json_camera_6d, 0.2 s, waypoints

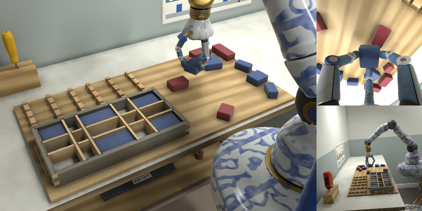R 119 -140 1056, 0 80 61, -40 -56 73, 47, tips 0 -34 146, 29 17 146, -23 13 144. Base. Camera 1427, 0 -80 -60
{"arm": {"position": [0.119, -0.140, 1.056], "rotation": [-0.917, 0.240, -0.319, -0.399, -0.557, 0.728], "gripper": 0.047, "thumb": [0.000, -0.034, 0.146], "index": [0.029, 0.017, 0.146], "middle": [-0.023, 0.013, 0.144]}, "base": [0.000, 0.000, 0.000]}

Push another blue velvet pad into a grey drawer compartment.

{"arm": {"position": [0.070, -0.124, 1.024], "rotation": [-0.803, 0.361, -0.474, -0.596, -0.484, 0.641], "gripper": 0.032, "thumb": [0.000, -0.023, 0.143], "index": [0.017, 0.006, 0.141], "middle": [-0.017, 0.009, 0.142]}, "base": [0.000, 0.000, 0.000]}
